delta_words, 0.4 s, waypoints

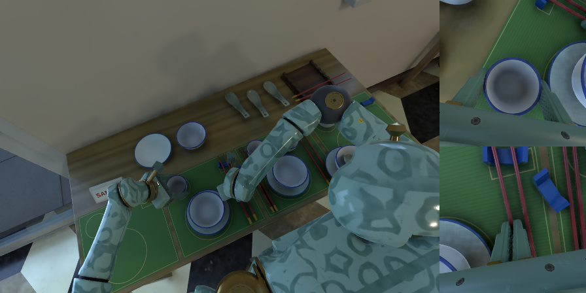R -21 765 218, -11 97 24, 91 0 41, 5. L -214 744 224, 43 83 35, 62 1 -78, 72. Base. Camera 784, -8 89 44, 100 9 0

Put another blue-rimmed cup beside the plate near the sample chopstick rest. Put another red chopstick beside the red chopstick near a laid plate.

R down 1 tipaway 0 open 15 L down 1 tipaway 0 open 18 B500500500
